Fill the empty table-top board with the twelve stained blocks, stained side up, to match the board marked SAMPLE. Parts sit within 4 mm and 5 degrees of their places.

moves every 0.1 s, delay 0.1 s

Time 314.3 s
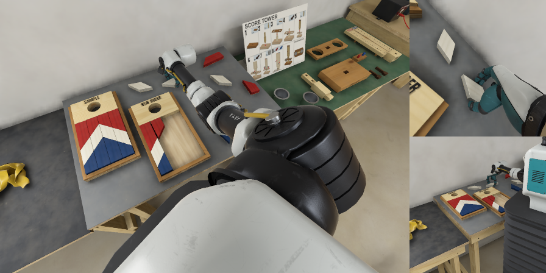C561 R465665418500600500438500578052t515513624i523580625m506580625r490540566l478539559e509607325 E452560

Ri500495500m500495500
Rt500504500i500495500m500495500
Rt500499500i500495500m500495500
Rt500502500i500499500m500499500
Rt501509499i500498499m500498499r500500498l500501499
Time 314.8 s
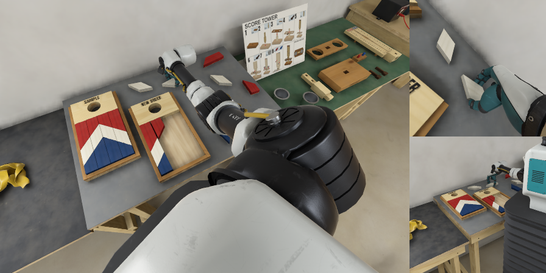C561 R465665418500600500438500578042t515517624i524574626m506574626r490540566l478539559e509606325 E452560

Rt501516498i500496499m500497499r500500497l501500497
Rt501515497i499494499m500494498l501501497
Rt501515497i499492499m500492498r500500497
Ri499491499r500500497l501501498
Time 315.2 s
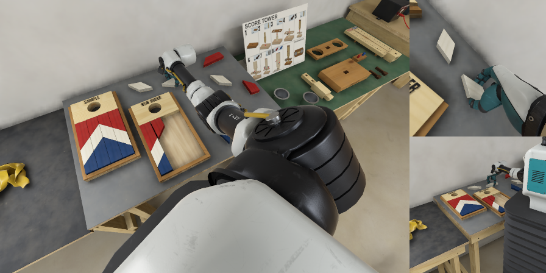C561 R465665418500600500438500578040t515520624i524574625m506574625r490540563l479539556e509606325 E452560

Rl500500498
Rr500500497l500500498
hold
Rr500500497l500501498
hold
R501497498
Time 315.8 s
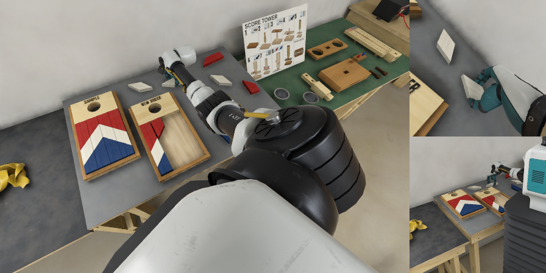C561 R465665418500600500438500578039t515519624i524574626m507574625r491540558l479540553e509606325 E452560

Rr499501499l500501499
hold
hold
R500490498r500501499l500500499
R500482498
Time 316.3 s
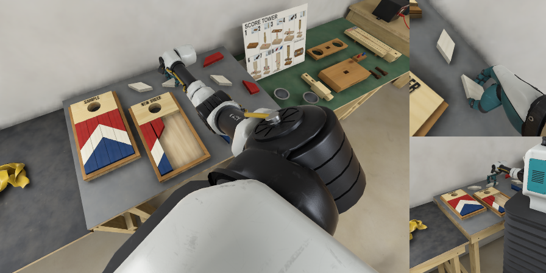C561 R465665418500600500438500578039t515519624i524574626m507574625r490541557l478542552e509607325 E452560

R500474497500499500500
R500472494500498500500r500502499
R500475489500496500500
R500481483500492500500
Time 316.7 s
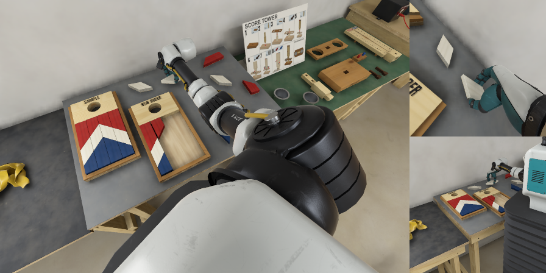C561 R465659417500600500437500578039t515519624i524574626m507574625r490542556l478542551e512608325 E452560

R501489465500484500500
R501494448500475500500
R501498434499470500500
R501498431499468500500
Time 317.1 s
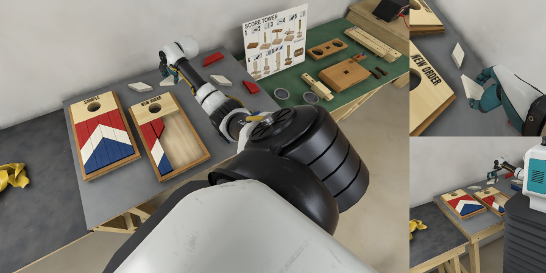C561 R465653409500600501427499568039t515519624i524574626m507574625r490543556l478542551e521613321 E452560

R500498431499468500500
R500499432499467500500
R500499431499467500500
R500499431499467500500
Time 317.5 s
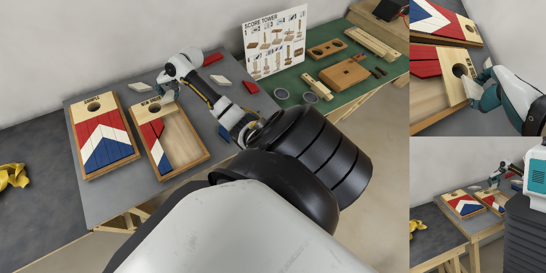C561 R464653382500600501404500529039t515519624i524574626m507574625r490543556l478542551e534619313 E452560

R500499432499468500500
R500499432499468500500
R500501432499468500500
R499503434499469500500
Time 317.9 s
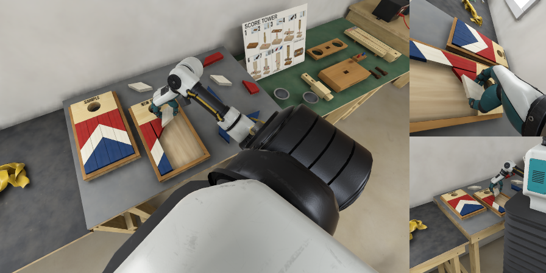C561 R464653357500600501401500488039t515519624i524574626m507574625r490543556l478542551e541622306 E452560

R499505448499475500500
R499505464499483500500
R499503483499491500500
R499501493
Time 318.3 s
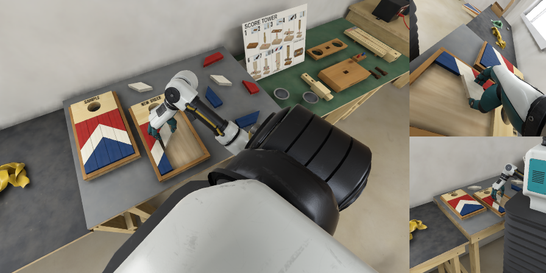C561 R464654337500600501410500457039t515519624i524574626m507574625r490543556l478542551e539627297 E452560

hold
hold
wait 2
R498499500
R498500500
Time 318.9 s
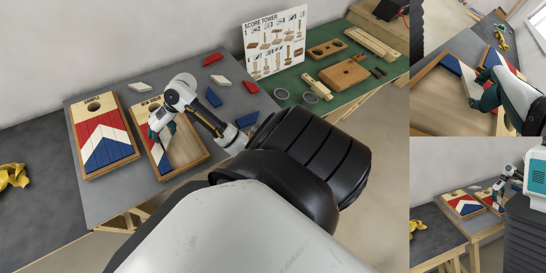C561 R464655335500600500411500454039t515519624i524574626m507574625r490543556l478542551e538627296 E452560

hold
R499499499
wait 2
R500504499
R499508499
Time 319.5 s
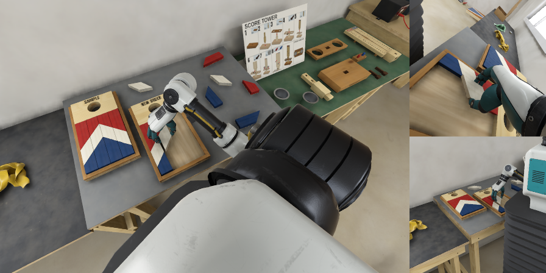C561 R463655335500600500411500454039t515519624i524574626m507574625r490543556l478542551e538628296 E452560

R495509501
R491504503499500500500
R493503504497500505500
R499503503494500510500
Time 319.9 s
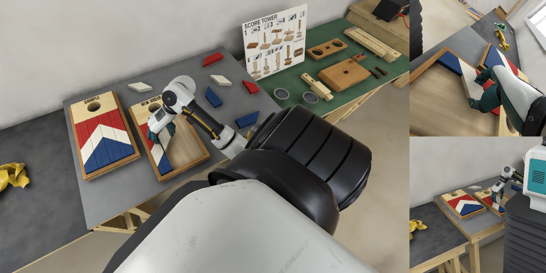C561 R462658336500600500411500454039t515519624i524574626m507574625r490543556l478542551e535628295 E452560

R505504502493500514500
R506505502493500514500
R504504501495501509500
hold
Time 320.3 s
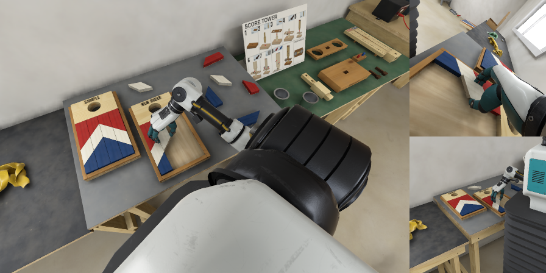C561 R461659337487599493412485454039t515519624i524573626m507574625r490543556l478542551e545624300 E452560

hold
R500501499500500500500
hold
hold
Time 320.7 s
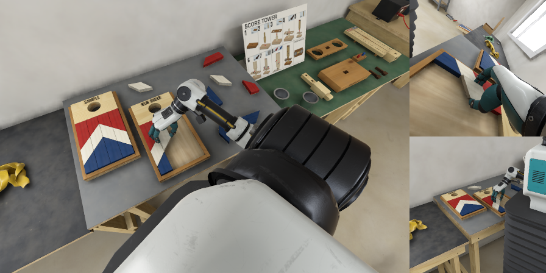C561 R462660337480598490413478456039t515519624i524573626m507573625r490543556l478542551e548623301 E452560

hold
Rt500508499i500496499m500496499
Rt499500500i500499500m500499500
Rt500498500i500502500m500502500
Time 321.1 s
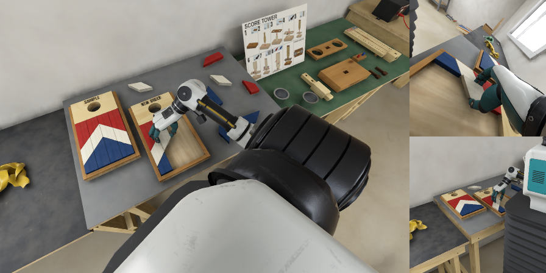C561 R462660337480597490413477455040t515519624i524574626m507574625r490543556l478542551e548623301 E452560

Rt500496500i500504500m500504500
Ri500504500
hold
Rm500503501
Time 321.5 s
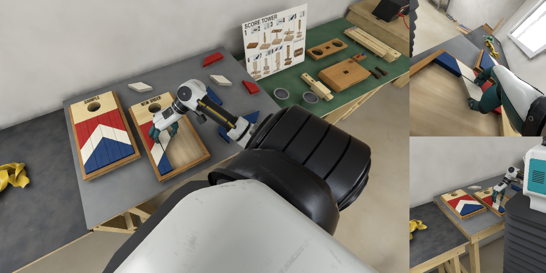C561 R462660337480597490413478456047t515515624i524577626m507576625r490543556l478542551e548623301 E452560

R499499499
R499496499501500497500t500499500i500503500m500505501r500499502l500499501
R498490499503500494500r500498506l501498505
R497484499506499489500t500498500i500503500m500505500r500499504l500499504
R497480500509500485500t500498500m500501500r500497504l501498504
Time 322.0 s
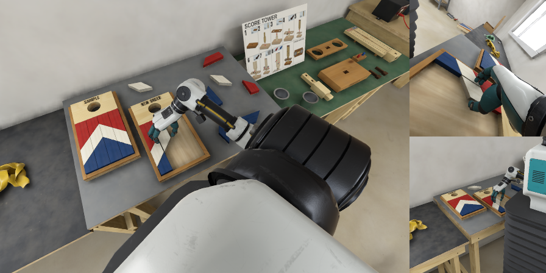C561 R462659337483598491413481455052t515514624i524580626m507581626r490542558l478540552e547624301 E452560

R501482503508500486500r500498504l500499504
R506488508505500491500l501500504
R517494519502499496500
R531497535501498499500r500500502
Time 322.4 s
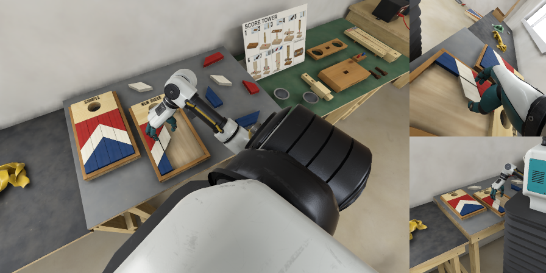C561 R463653339499600500411499454055t515512624i524582626m507582626r490539564l478539558e539626300 E452560

R541499547500498500500l500500501
R545499552500498500500r500501501
R545498552500498500500r500501501
R544498552500498500500
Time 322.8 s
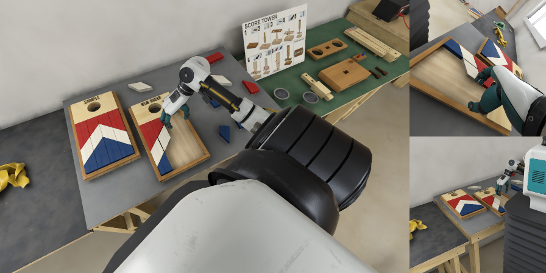C561 R477653354500600500412500452055t515512624i524582626m507582626r490540566l479539560e552614313 E452560

R544498552500498500500
R544499552500498500500
R545500552
R544503552501498500500
